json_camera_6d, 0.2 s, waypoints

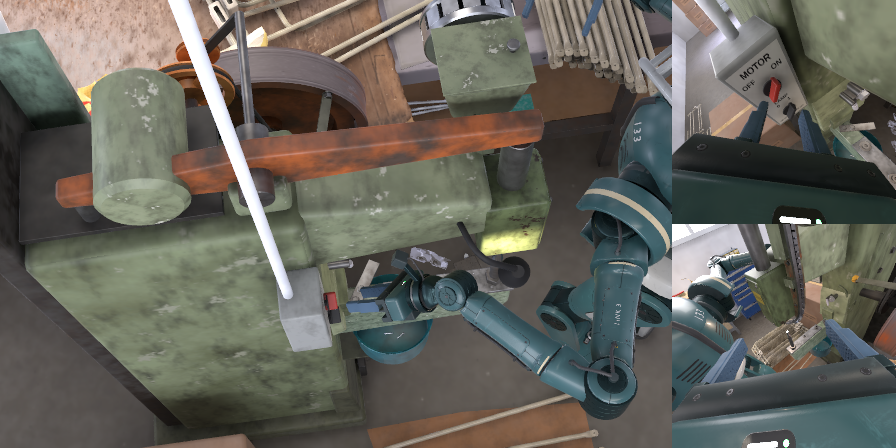R 427 -395 1895, -37 93 0, -89 -35 29, 110. L 46 142 1842, -79 12 60, 50 -44 75, 44. Camera 2882, -8 -41 -91
{"right": {"position": [0.427, -0.395, 1.895], "rotation": [-0.272, -0.112, -0.956, -0.889, -0.350, 0.294], "gripper": 0.110}, "left": {"position": [0.046, 0.142, 1.842], "rotation": [-0.355, -0.889, -0.289, 0.498, -0.442, 0.746], "gripper": 0.044}}

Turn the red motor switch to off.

{"right": {"position": [0.427, -0.395, 1.895], "rotation": [-0.272, -0.113, -0.956, -0.889, -0.350, 0.294], "gripper": 0.110}, "left": {"position": [0.044, 0.142, 1.842], "rotation": [-0.351, -0.888, -0.296, 0.484, -0.443, 0.754], "gripper": 0.044}}
